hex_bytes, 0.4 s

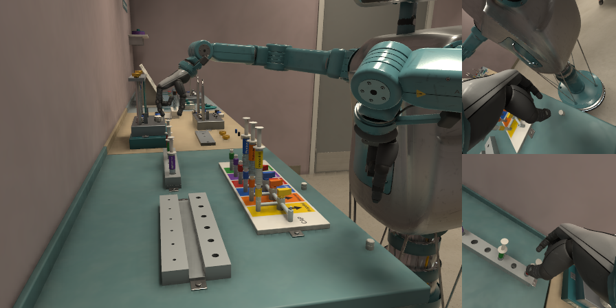R -189 177 1149, 5 97 -25, -98 0 -20, 22, tips 15 21 124, 15 73 125, 6 43 74. L 248 223 588, 0 100 0, -32 0 -95, 16, tips 15 -25 125, 16 -69 125, 6 -43 74. Base. Camera 335, 0 26 96, 100 0 0

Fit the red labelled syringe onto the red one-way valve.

6B384CA56800800800C59800800800800800800800800800800800800800800800D58800800800800800800800800800800800800
